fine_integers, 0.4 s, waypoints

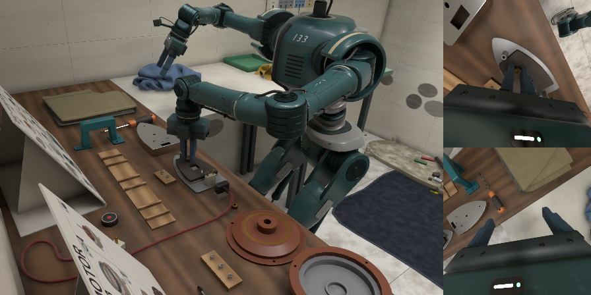R 449 -313 181, 48 -4 -87, -9 -100 0, 100. L 464 97 37, 0 0 -100, -81 59 0, 14. Base. Camera 706 964 558, -32 -82 -48, -94 35 4
44927,-31272,18105,30180,-1436,7821,10032,46412,9727,3725,-14246,27969,-14,1378,0,0,0

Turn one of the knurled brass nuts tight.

44935,-31273,18113,30180,-1436,7823,10032,46281,9688,3526,-12901,28609,90,622,0,6,3
